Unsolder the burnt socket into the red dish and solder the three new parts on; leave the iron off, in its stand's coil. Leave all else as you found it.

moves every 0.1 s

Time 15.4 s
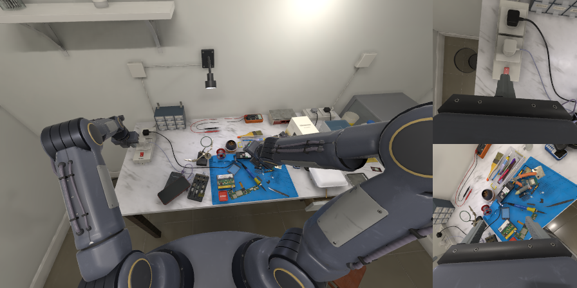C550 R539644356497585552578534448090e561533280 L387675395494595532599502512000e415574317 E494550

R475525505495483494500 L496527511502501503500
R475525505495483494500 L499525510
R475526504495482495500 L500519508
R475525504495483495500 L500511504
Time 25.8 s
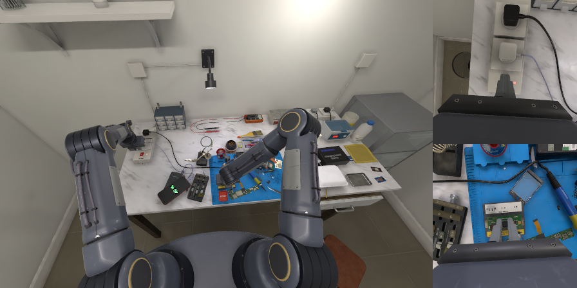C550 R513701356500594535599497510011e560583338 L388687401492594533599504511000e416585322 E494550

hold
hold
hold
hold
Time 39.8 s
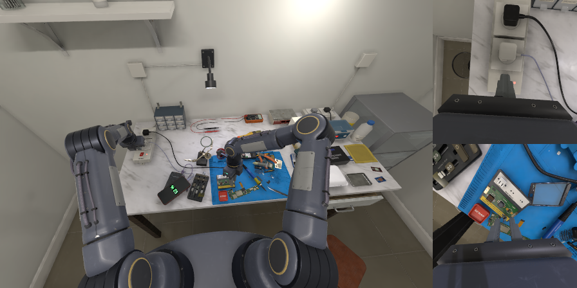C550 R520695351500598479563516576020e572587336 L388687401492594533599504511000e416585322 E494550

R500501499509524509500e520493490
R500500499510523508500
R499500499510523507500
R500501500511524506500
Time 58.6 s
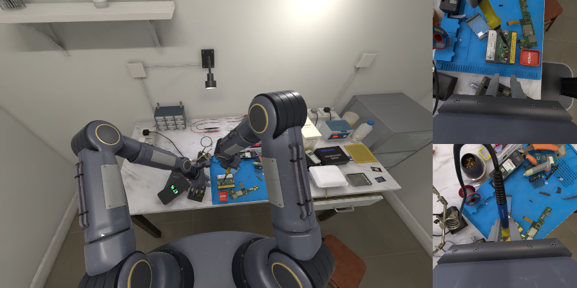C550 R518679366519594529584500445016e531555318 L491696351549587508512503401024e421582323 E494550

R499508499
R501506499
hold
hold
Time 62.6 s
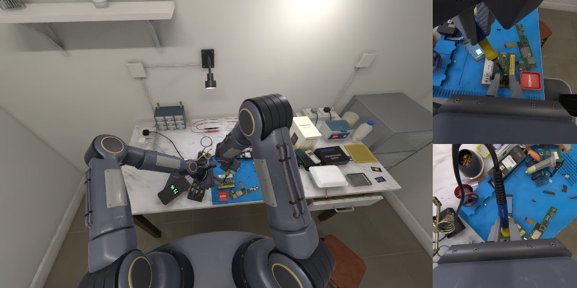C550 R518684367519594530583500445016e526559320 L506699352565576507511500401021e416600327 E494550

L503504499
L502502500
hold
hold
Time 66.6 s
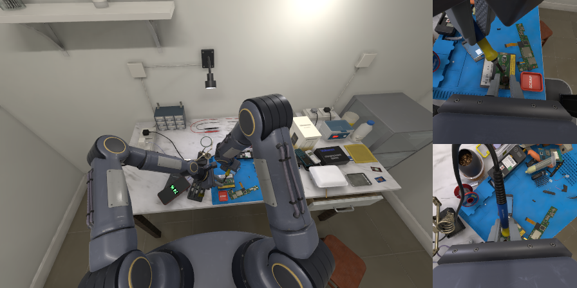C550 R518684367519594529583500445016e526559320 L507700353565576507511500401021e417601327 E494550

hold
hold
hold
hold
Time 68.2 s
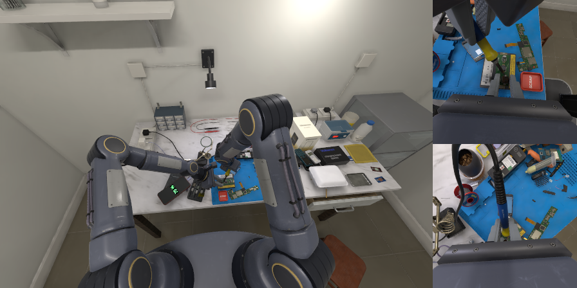C550 R518684367519594529583500445016e526559320 L507700353565576507511500401021e417601327 E494550

hold
hold
hold
hold
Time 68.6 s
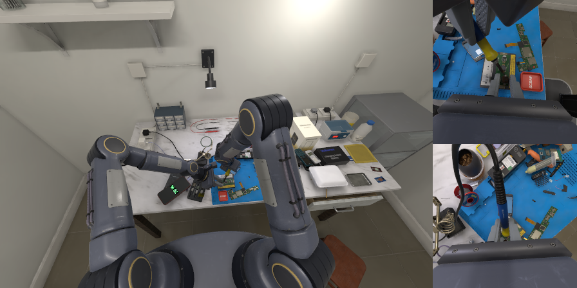C550 R518684367519594529583500445016e526559320 L507700353565576507511500401021e417601327 E494550

hold
hold
hold
hold
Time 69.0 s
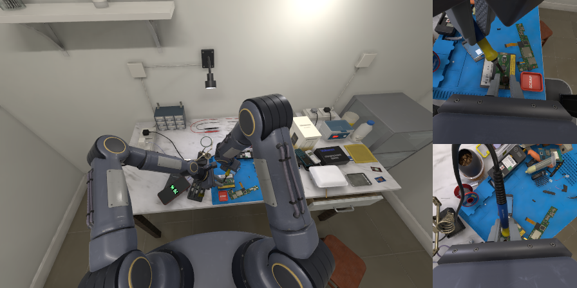C550 R518684367519594529583500445016e526559320 L507700353565576507511500401021e417601327 E494550

hold
hold
hold
hold
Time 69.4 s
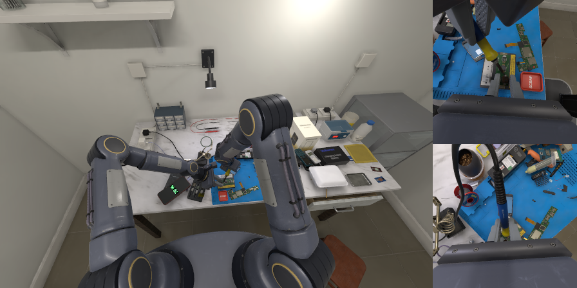C550 R518684367519594529583500445016e526559320 L507700353565576507511500401021e417601327 E494550

hold
hold
hold
hold
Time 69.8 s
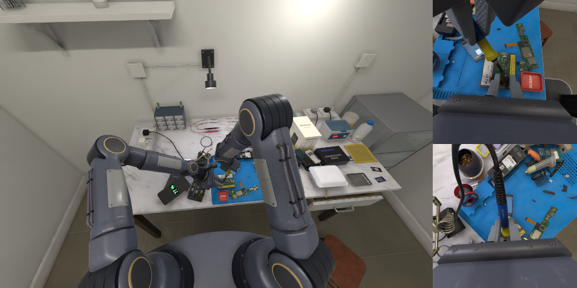C550 R518684367519594529583500445016e526559320 L507700353565576507511500401021e417601327 E494550

hold
hold
hold
hold
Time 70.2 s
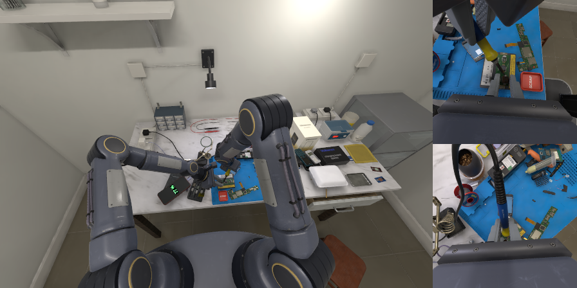C550 R518684367519594529583500445016e526559320 L507700353565576507511500401021e417601327 E494550

hold
hold
hold
hold
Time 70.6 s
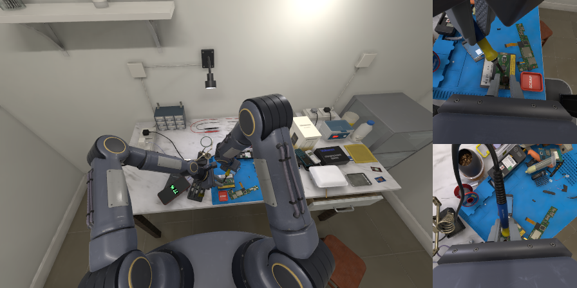C550 R518684367519594529583500445016e526559320 L507700353565576507511500401021e417601327 E494550

hold
hold
hold
hold
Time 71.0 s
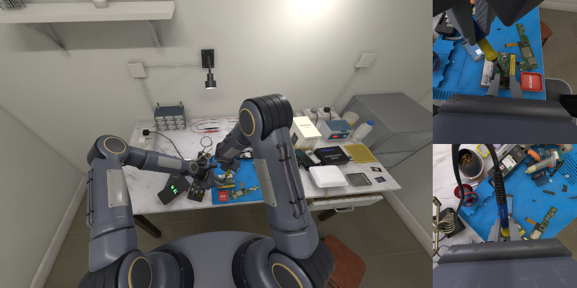C550 R518684367519594529583500445016e526559320 L507700353565576507511500401021e417601327 E494550

hold
hold
hold
hold
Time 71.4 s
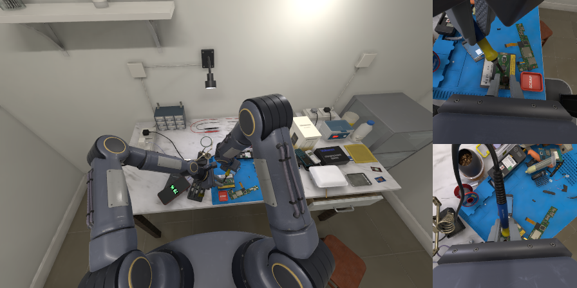C550 R518684367519594529583500445016e526559320 L507700353565576507511500401021e417601327 E494550

hold
hold
hold
hold
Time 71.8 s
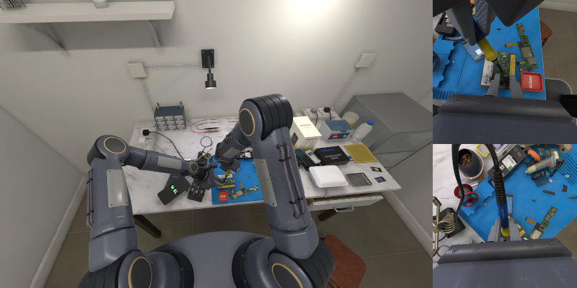C550 R518684367519594529583500445016e526559320 L507700353565576507511500401021e417601327 E494550

hold
hold
hold
hold
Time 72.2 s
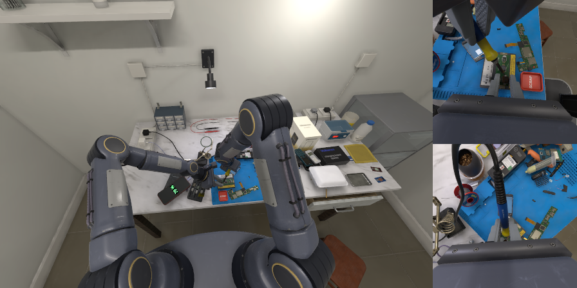C550 R518684367519594529583500445016e526559320 L507700353565576507511500401021e417601327 E494550

hold
hold
hold
hold
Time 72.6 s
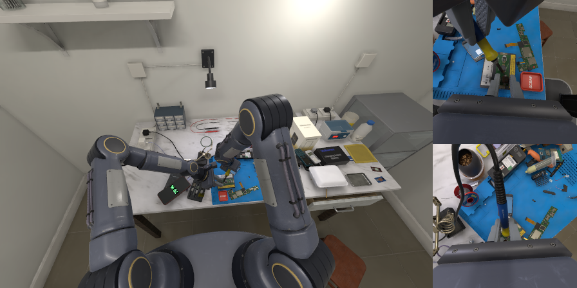C550 R518684367519594529583500445016e526559320 L507700353565576507511500401021e417601327 E494550

hold
hold
hold
hold
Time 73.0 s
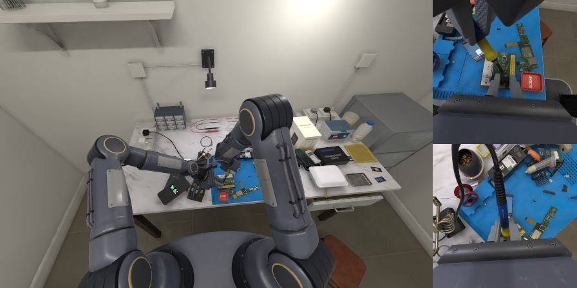C550 R518684367519594529583500445016e526559320 L507700353565576507511500401021e417601327 E494550

hold
hold
hold
hold
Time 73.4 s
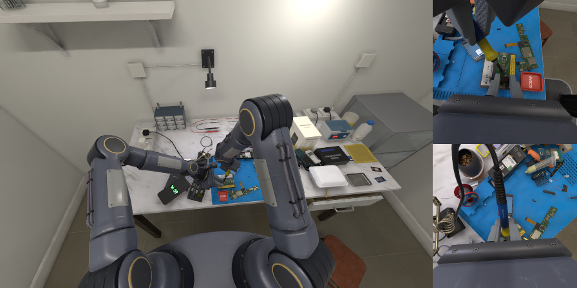C550 R518684367519594529583500445016e526559320 L507700353565576507511500401021e417601327 E494550

hold
hold
hold
hold
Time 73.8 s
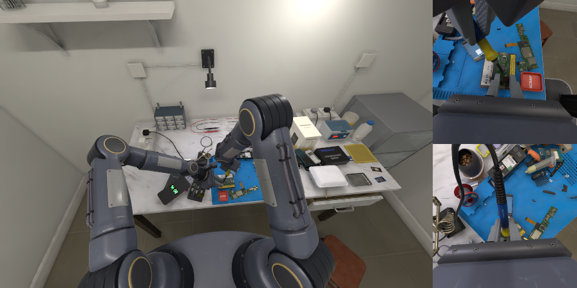C550 R518684367519594529583500445016e526559320 L507700353565576507511500401021e417601327 E494550

hold
hold
hold
hold
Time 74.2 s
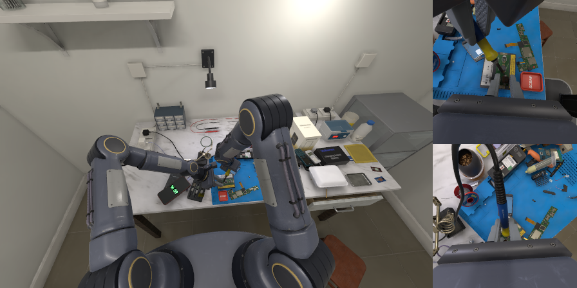C550 R518684367519594529583500445016e526559320 L507700353565576507511500401021e417601327 E494550

hold
hold
hold
hold
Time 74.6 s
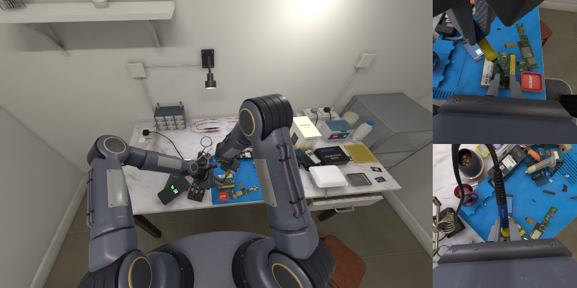C550 R518684367519594529583500445016e526559320 L507700353565576507511500401021e417601327 E494550

hold
hold
hold
hold
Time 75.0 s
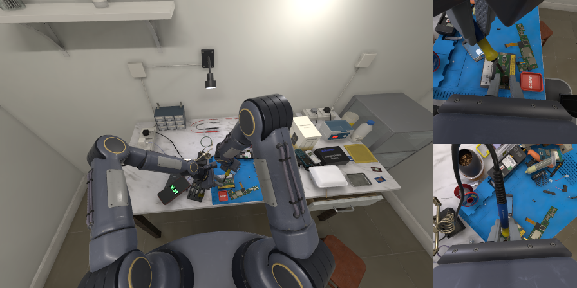C550 R518684367519594529583500445016e526559320 L507700353565576507511500401021e417601327 E494550

hold
hold
hold
hold
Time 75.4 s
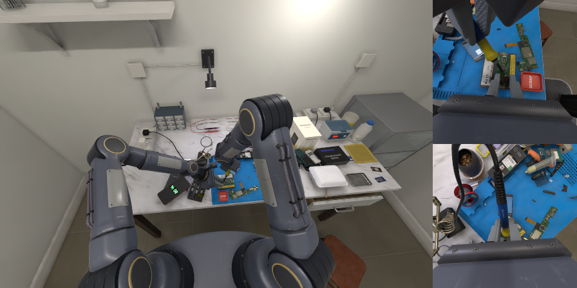C550 R518684367519594529583500445016e526559320 L507700353565576507511500401021e417601327 E494550

hold
hold
hold
hold
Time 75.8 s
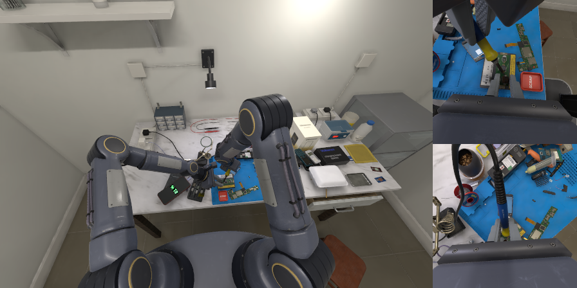C550 R518684367519594529583500445016e526559320 L507700353565576507511500401021e417601327 E494550

hold
hold
hold
hold
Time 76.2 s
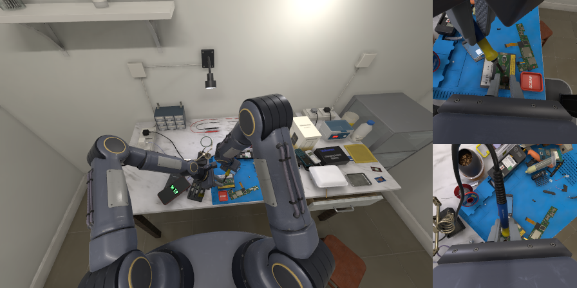C550 R518684367519594529583500445016e526559320 L507700353565576507511500401021e417601327 E494550

hold
hold
hold
hold
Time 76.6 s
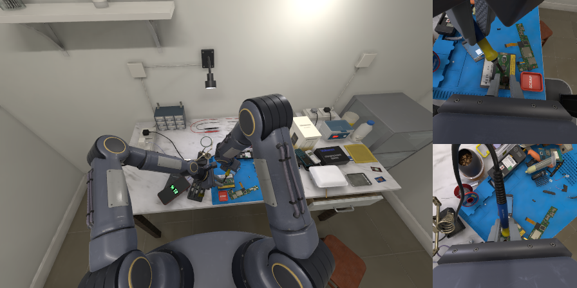C550 R518684367519594529583500445016e526559320 L507700353565576507511500401021e417601327 E494550

hold
hold
hold
hold
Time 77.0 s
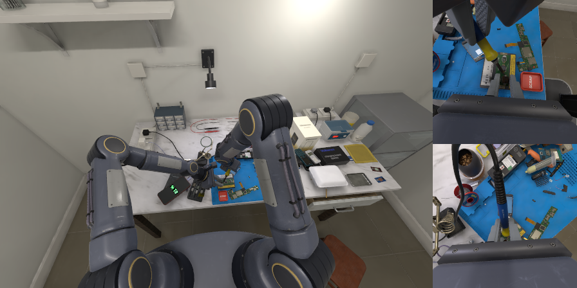C550 R518684367519594529583500445016e526559320 L507700353565576507511500401021e417601327 E494550

hold
hold
hold
hold
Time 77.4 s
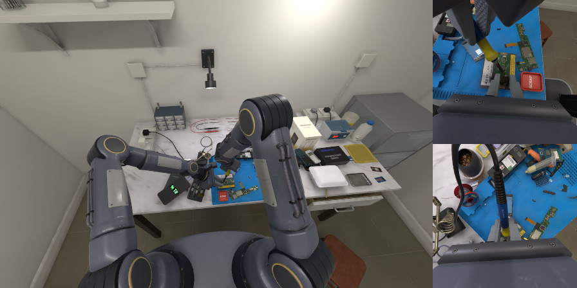C550 R518684367519594529583500445016e526559320 L507700353565576507511500401021e417601327 E494550

hold
hold
hold
hold
